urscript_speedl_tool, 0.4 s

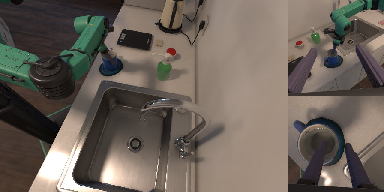R -133 574 568, 29 94 19, 55 0 -84, 38. L -380 260 729, 70 38 -60, -66 2 -75, 80. Camera 1581, 6 85 52, 100 -7 0

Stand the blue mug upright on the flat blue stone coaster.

speedl(in_tool([0.008, 0.000, -0.168, 0.00, 0.00, 0.00]), a=5) # right
rq_move(135) # right
speedl(in_tool([0.000, 0.000, 0.000, 0.00, 0.00, 0.00]), a=5) # left
rq_move(0) # left
